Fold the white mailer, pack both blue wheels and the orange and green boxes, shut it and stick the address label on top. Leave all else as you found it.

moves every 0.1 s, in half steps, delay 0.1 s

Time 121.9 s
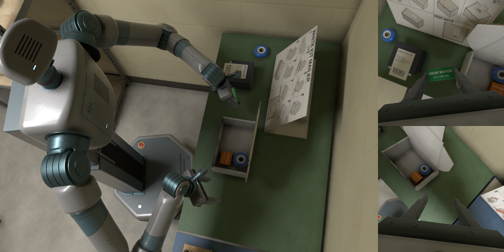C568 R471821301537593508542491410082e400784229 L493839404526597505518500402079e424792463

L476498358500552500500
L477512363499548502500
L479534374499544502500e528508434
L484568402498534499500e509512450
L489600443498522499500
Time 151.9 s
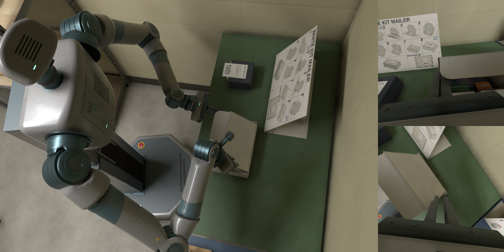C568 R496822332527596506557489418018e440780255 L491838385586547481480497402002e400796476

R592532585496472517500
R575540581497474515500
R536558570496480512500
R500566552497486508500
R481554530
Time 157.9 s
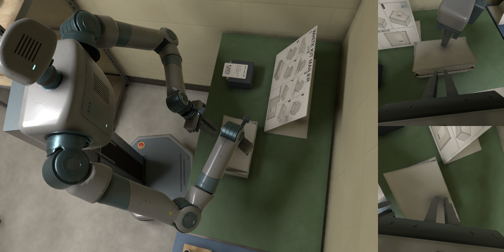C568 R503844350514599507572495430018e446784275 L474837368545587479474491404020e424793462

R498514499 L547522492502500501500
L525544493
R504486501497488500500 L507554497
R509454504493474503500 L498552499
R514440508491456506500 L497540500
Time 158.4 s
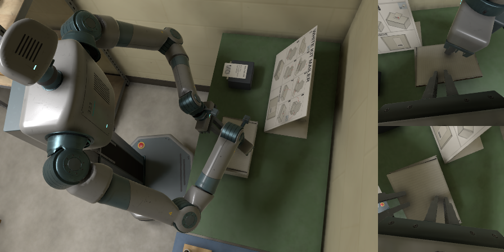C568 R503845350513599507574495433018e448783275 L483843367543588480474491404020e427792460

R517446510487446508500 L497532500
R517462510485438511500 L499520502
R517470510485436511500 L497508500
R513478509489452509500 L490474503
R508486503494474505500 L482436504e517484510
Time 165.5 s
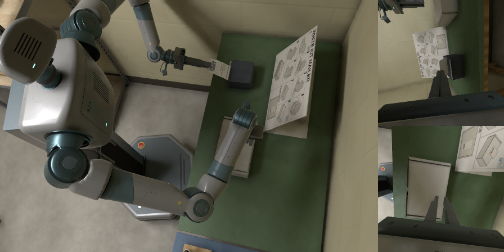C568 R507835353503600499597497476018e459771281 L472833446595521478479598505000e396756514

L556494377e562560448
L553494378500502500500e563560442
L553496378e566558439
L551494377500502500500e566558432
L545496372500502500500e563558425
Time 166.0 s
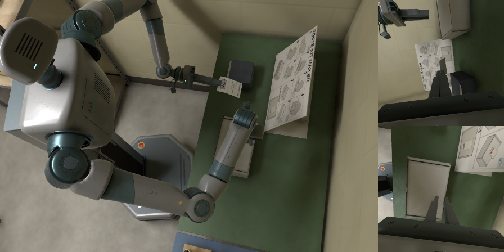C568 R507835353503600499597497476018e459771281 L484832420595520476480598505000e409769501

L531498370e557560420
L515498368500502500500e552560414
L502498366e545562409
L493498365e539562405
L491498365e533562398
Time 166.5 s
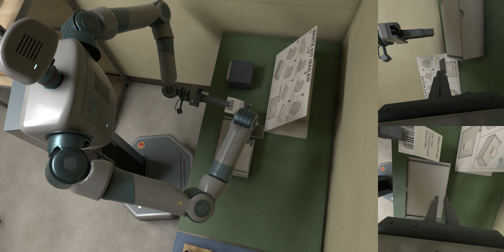C568 R507835353503600499597497476018e459771281 L489832392595520475480598505000e419783483

L489500367e528558395
L489500367e525554390
L488500366e523550386
L490498390
L492498433
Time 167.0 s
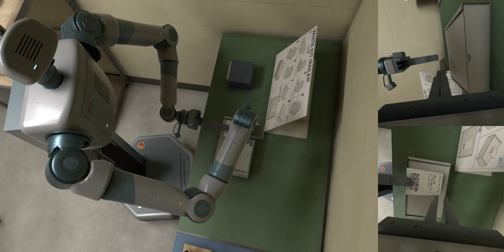C568 R507835353503600499597497476018e459771281 L487832364595520475480598505000e423794459

hold
L496498495
hold
hold
L494516501
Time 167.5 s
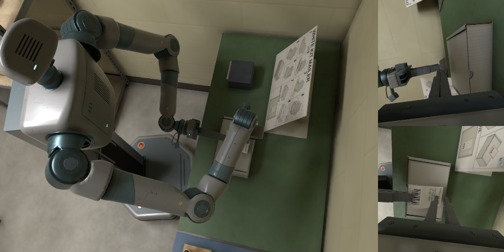C568 R507835353503600499597497476018e459771281 L486832358595520475480598505000e424796456

R496502499 L490532503
R479516505 L487542505
R460534511 L487540505500498500500
R457554511 L485538504e491508491
R464564509 L486534502
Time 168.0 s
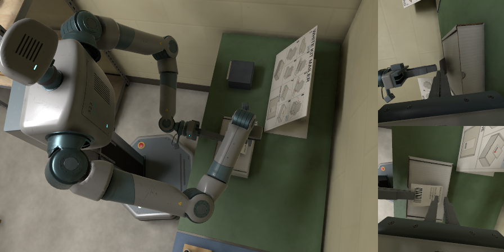C568 R504838354503600499597497476018e457775281 L484839359595521475480598505000e420798455

R480556503 L492522501
R490542500
R497528500 L497502500
R497522500
R497520500
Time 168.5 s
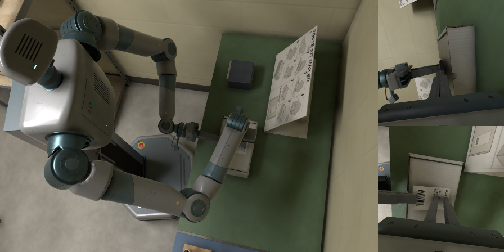C568 R501847355503600499597497476018e454778282 L483843359595521476480598505000e420798455

hold
hold
hold
L500498500500500500500
hold
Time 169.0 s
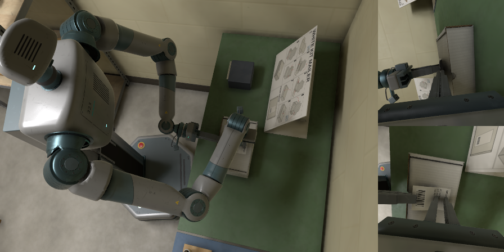C568 R500848355502600500597498476018e454778283 L483843359595522476479598505000e420798455

hold
hold
L500500500500500500500
hold
hold
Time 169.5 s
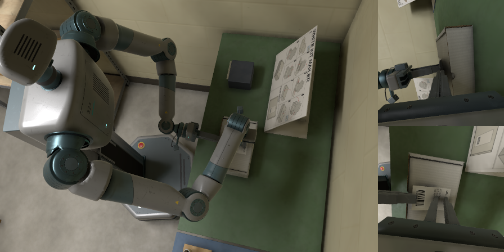C568 R500848355502600500597498476018e454778283 L483844359594522476478597505000e420798455

hold
hold
L500496500498500499514
hold
hold
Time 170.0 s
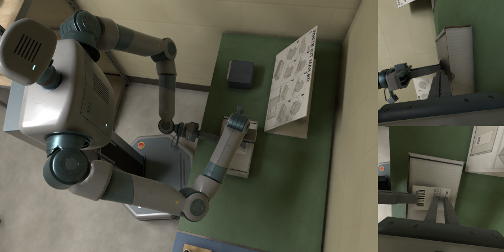C568 R501849355502600499597498476018e454778283 L483844359594523476478597505014e420798455

L499500502501500498500
L494498501
L486494502500500497500
L463490510
L427488526500500497500
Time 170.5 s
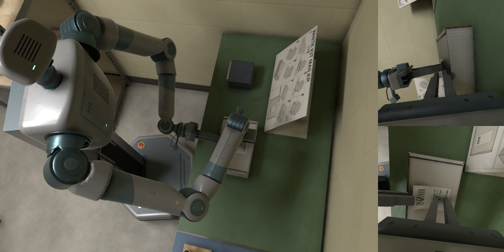C568 R501849355503600499597497476018e454778283 L481843360595521476479598505014e419799455

L408486550e454500553
L411478579e456484579
R498500499 L441472603e467464597
R498482499 L472466618e478448610
R483474503 L499464625e486434613
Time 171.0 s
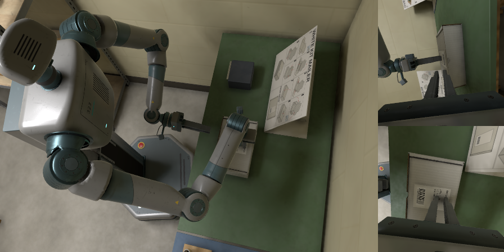C568 R500848355503600499597497476018e454778283 L466838377595521476479598505014e410795472

R456472510 L514460625e489424612
R427484516 L519460624e488418610
R411492518 L520460623e486414603
R425500515 L518466602e488426582
R454512509 L512480563
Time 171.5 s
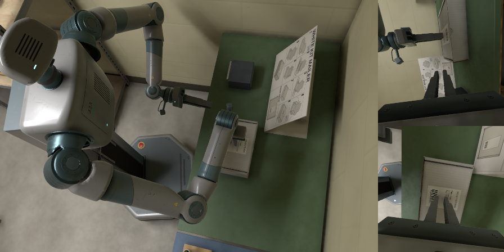C568 R489845358503600500597497476018e452780281 L470831401595521476479598505014e409781491

R480524503 L504492525
R494530498
R498526496
hold
R498496499
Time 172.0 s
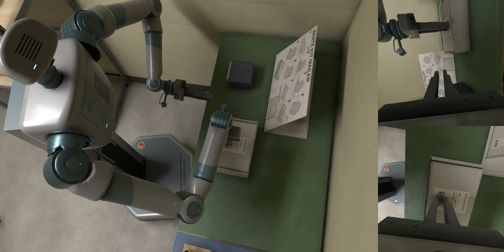C568 R486849359503600500597497476018e449783281 L471830406595521476480598505014e407775497

R498476499
R498466499
R500470497
R497484498
hold
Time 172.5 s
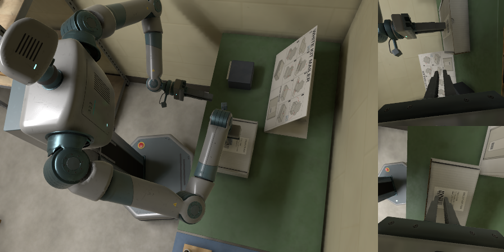C568 R486845359503600499597497476018e450782281 L471830406595521476480598505014e407776497

hold
hold
R498468489500500500540 L500498497500500500540
R497438473500500500540 L500498497500500500540
R496422448500500500540 L500496497500500500540
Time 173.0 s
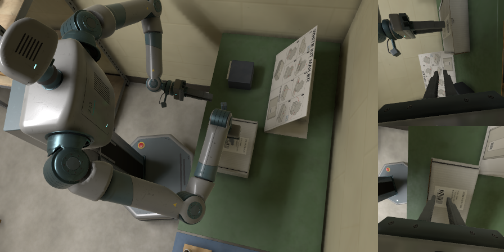C568 R485841358503600500597497476058e451781279 L472830406595521476480598505047e407776497

R494432422500500500532 L497498498500500500523
R490446407
R492452401e497458407
R493454399e501444402 L498498499
R493456404e497444407
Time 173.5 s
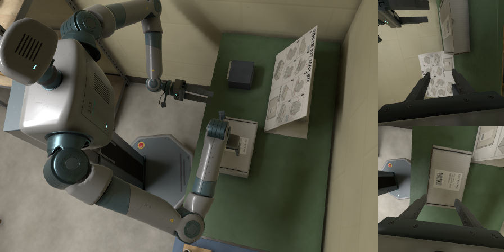C568 R484829341504600500597496476090e450776266 L471830406595521476480598505070e407776497

R492470433
R494484467
R497494490
hold
hold
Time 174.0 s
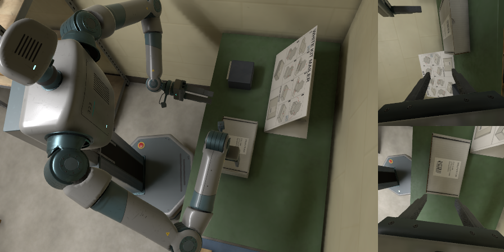C568 R483825331503600500597497476090e449769253 L471830406595521476480598505070e407775497

hold
hold
hold
hold
hold
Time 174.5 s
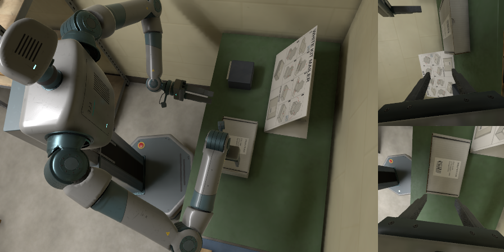C568 R483825331503600499597497476090e449769253 L471830406595521476480598505070e407775497

hold
hold
hold
hold
hold
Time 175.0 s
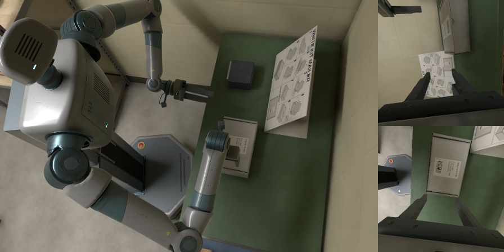C568 R483825331503600499597497476090e449769253 L471830406595521476480598505070e407775497

done
